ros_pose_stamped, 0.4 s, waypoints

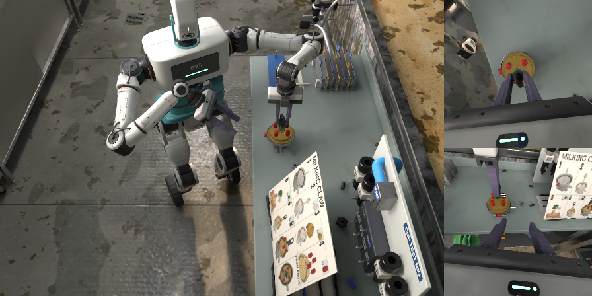R 408 48 196, 45 62 -64, 81 -59 0, 60. L 431 249 147, 1 0 -100, 49 87 0, 28. Base. Camera 1321 -347 1327, -58 21 -79, 40 91 -5
right_pose: {position: {x: 0.4078, y: 0.0477, z: 0.1962}, orientation: {x: -0.807, y: -0.412, z: -0.376, w: 0.194}}
right_gripper: {position: 0.0602}
left_pose: {position: {x: 0.4306, y: 0.2491, z: 0.1470}, orientation: {x: 0.252, y: 0.968, z: -0.001, w: 0.003}}
left_gripper: {position: 0.0277}
base: {forward: 0.0000, left: 0.0000, turn_left: 0.000}

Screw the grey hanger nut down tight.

left_pose: {position: {x: 0.4307, y: 0.2491, z: 0.1474}, orientation: {x: 0.255, y: 0.967, z: 0.000, w: 0.003}}
left_gripper: {position: 0.0542}
